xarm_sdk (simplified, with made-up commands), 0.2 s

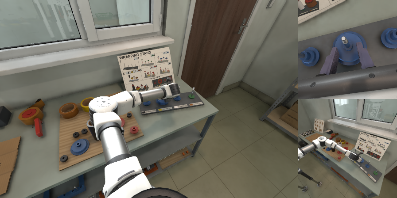R 922 54 72, 60 24 -76, 38 -93 1, 39. Base. Camera 251 16 659, 72 15 -67, 20 -98 0
arm.set_servo_cartesian([922.5, 53.5, 71.7, 179.1, -40.3, 22.9])
arm.set_gripper_position(304)
base.move(0.0, 0.0, 0.0)

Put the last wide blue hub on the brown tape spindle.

arm.set_servo_cartesian([915.6, 41.0, 71.8, 177.2, -39.3, 23.7])
arm.set_gripper_position(327)
base.move(-0.1, 0.0, 0.0)
